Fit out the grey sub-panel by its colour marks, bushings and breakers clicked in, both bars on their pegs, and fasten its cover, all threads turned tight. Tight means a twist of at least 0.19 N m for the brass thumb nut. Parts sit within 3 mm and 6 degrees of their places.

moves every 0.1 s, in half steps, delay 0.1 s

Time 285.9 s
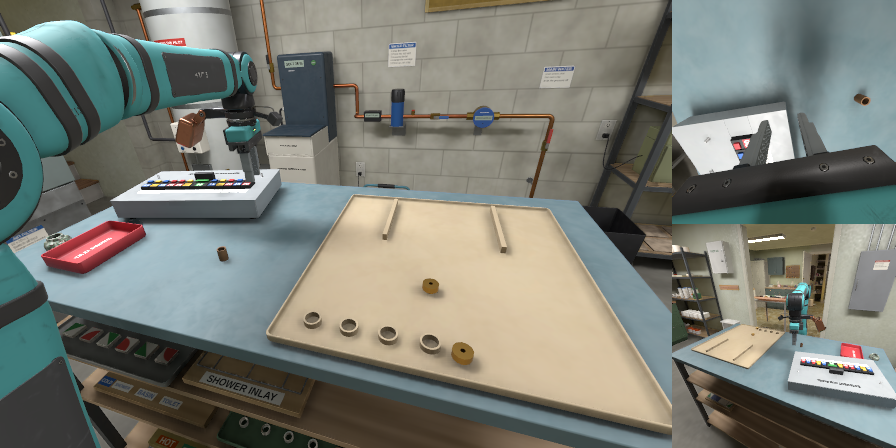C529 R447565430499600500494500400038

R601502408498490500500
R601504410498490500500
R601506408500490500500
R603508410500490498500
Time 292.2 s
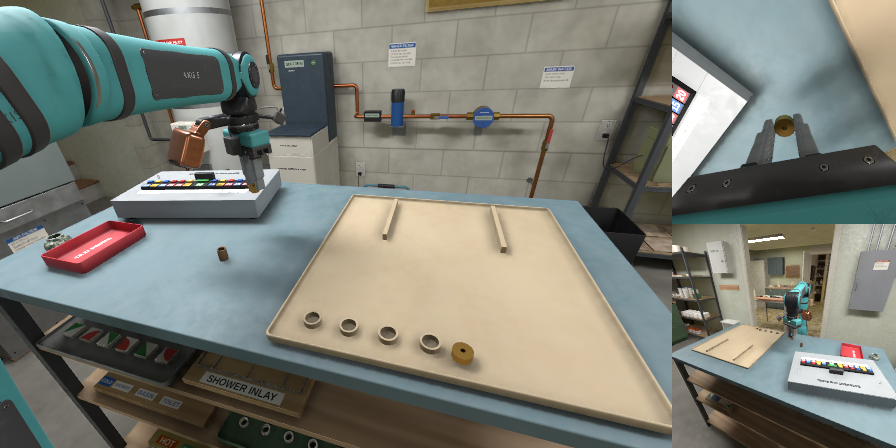C529 R447565418500600500575499434027

R390500579500456502500
R390500579500458502500
R390500579500458500500
R390498579502460500500
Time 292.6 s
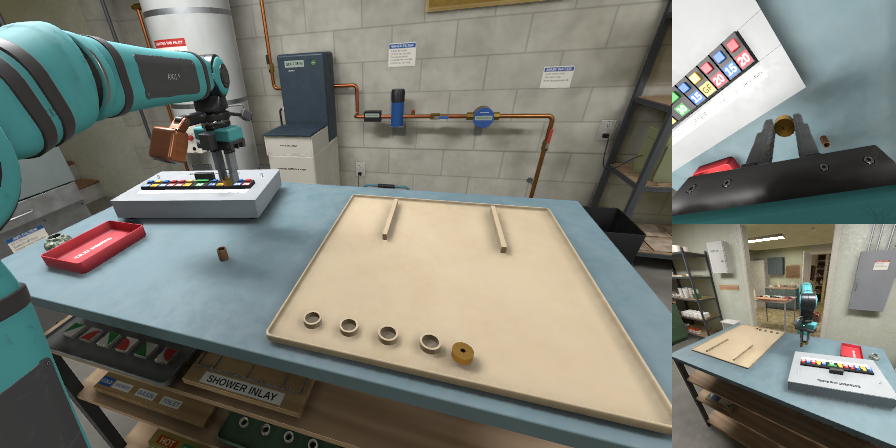C529 R427565433500600499590500457027

R390498579502464500500
R392496577500466502500
R392498577500468502500
R392498577500470502500
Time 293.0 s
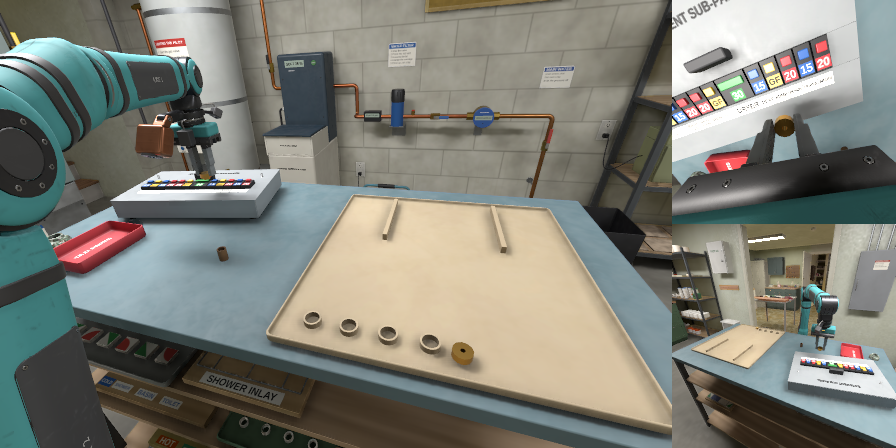C529 R407565447500600499598499478027

R392498579502474502500
R392498579502476500500
R392496577500478500500
R392498577500480500500
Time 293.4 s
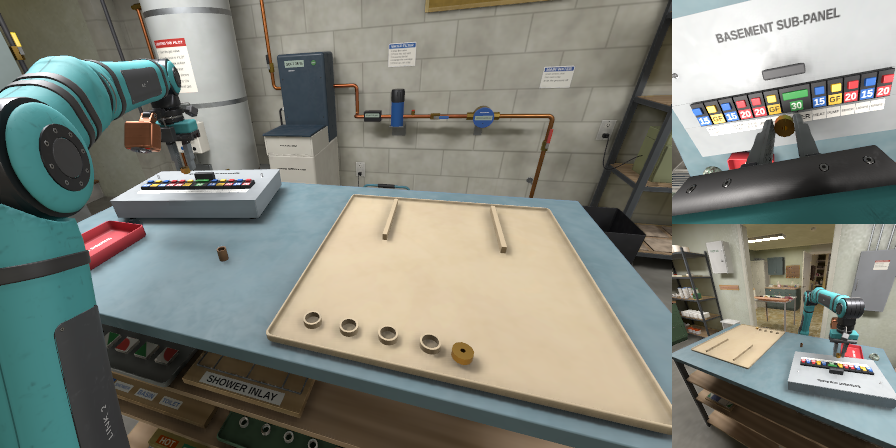C529 R388565461500600500600500495027

R390498577500482502500
R392502577502486502500
R394506577502488502500
R399514572502490500500
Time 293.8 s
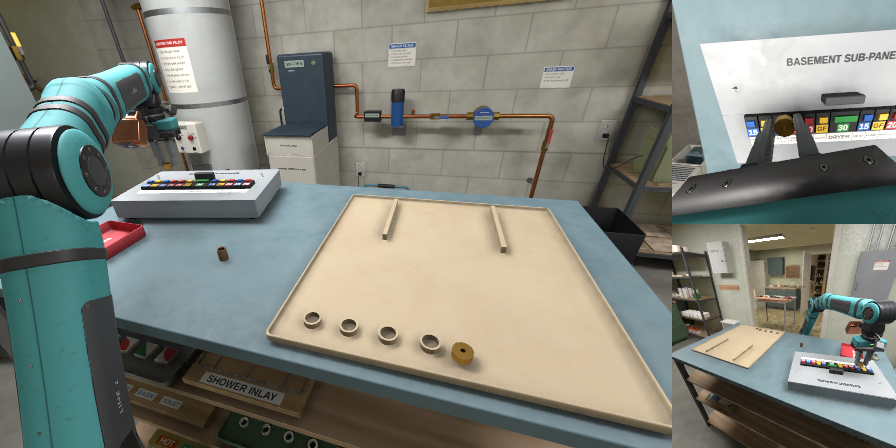C529 R368565476500600499600500505027

R411524563500492500500
R437530543500494500500
R464528523
R486516505502498502500
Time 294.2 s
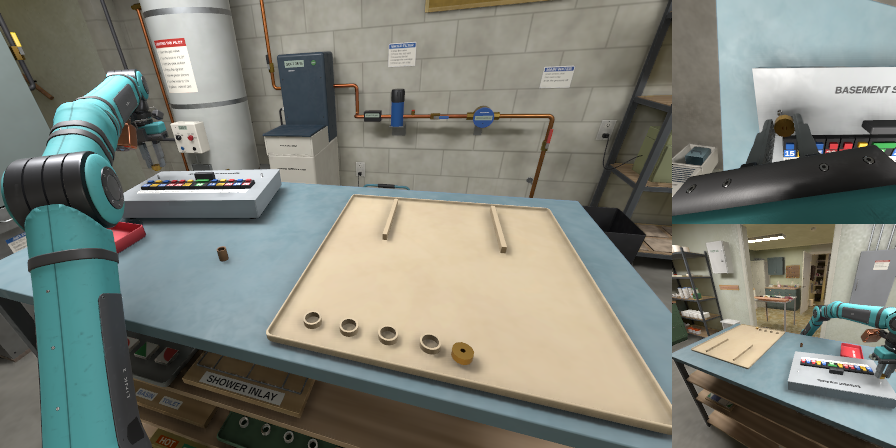C529 R353571486501600499600499510027

R496504498
hold
hold
hold
hold
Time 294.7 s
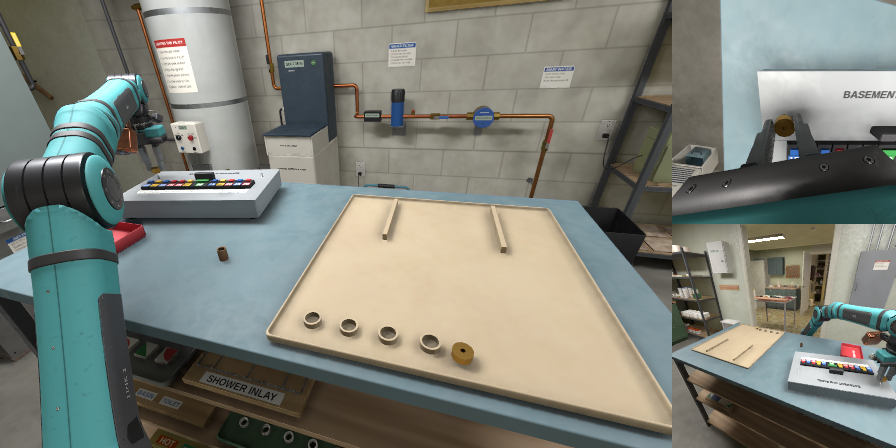C529 R352572487500600500599500510027

R502496496
R504496496
hold
hold
hold
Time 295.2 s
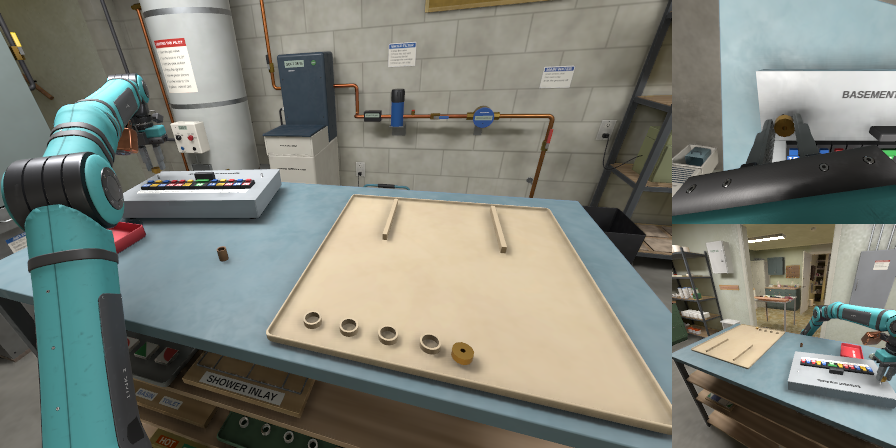C529 R353572487500600500599500510027

R498504498
R498512498
R498520498
R500520498
hold
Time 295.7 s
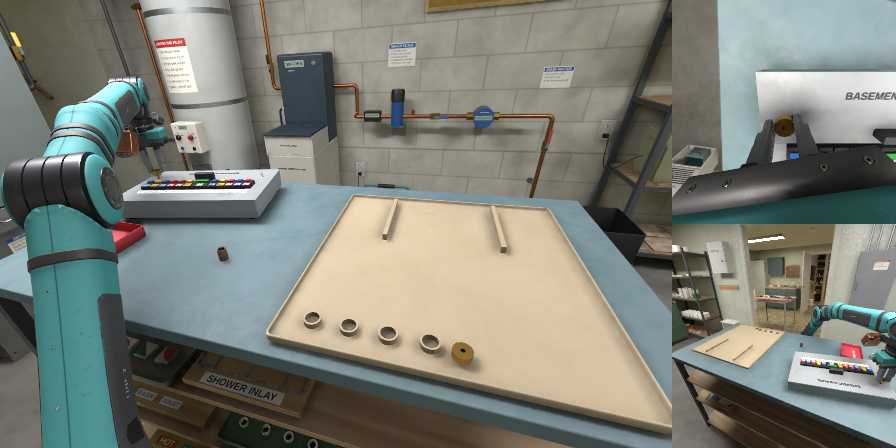C529 R352575487500600500599500510027

R500504496
hold
hold
R504500496500546500500
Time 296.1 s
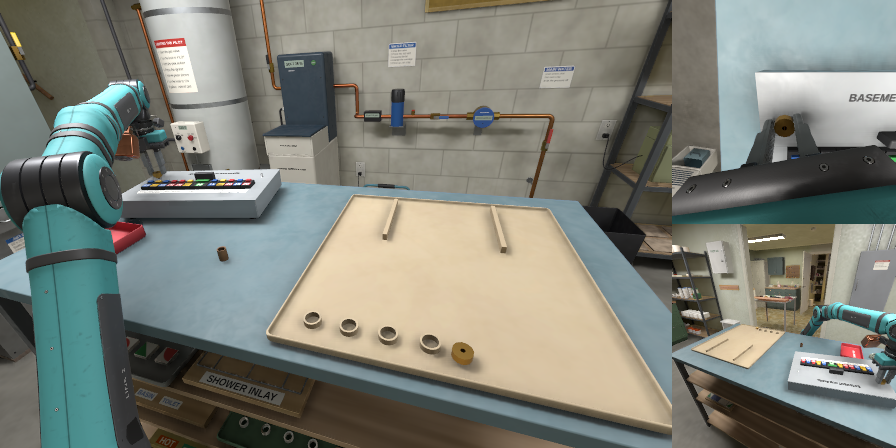C529 R352576487500600500599500510027

R504500496500592500500
R506500496500628500500
R506500496500634500500
R506500494500636500500
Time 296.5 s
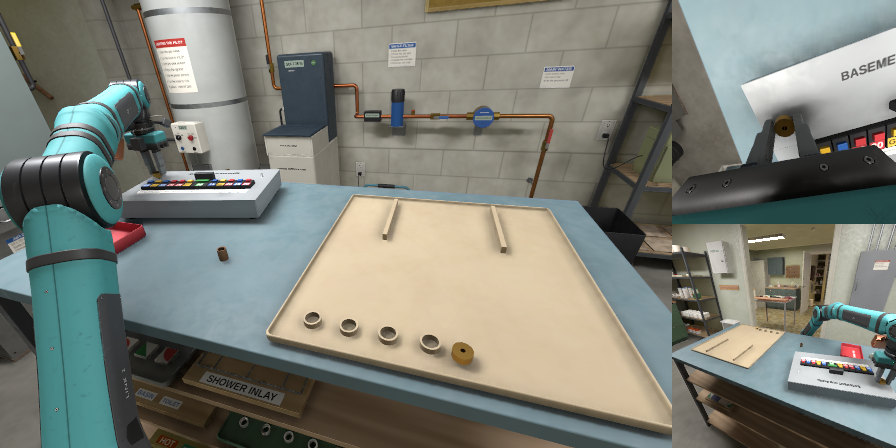C529 R353576487500600500594500467027

R506500494500636500500
R503500492500636500500
R503500492500634500500
R501500492500634500500
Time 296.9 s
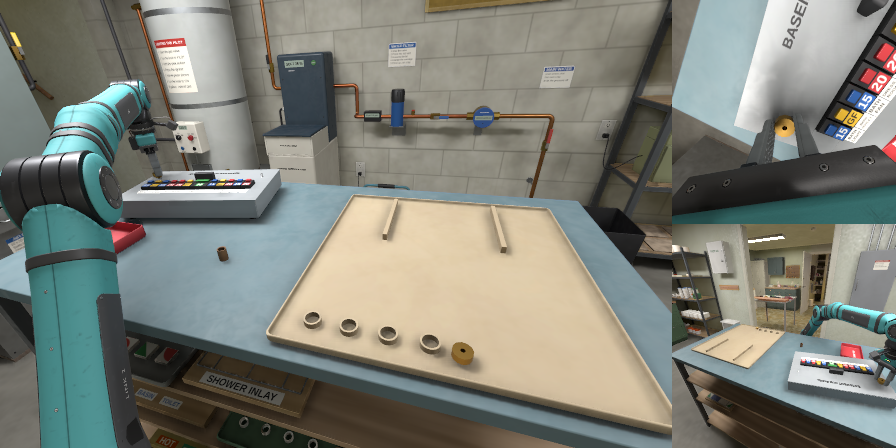C529 R353576486500600500539500408027

R501500492500636500500
R499500492500636500500
R499500492500636500500
R497500492500634500500
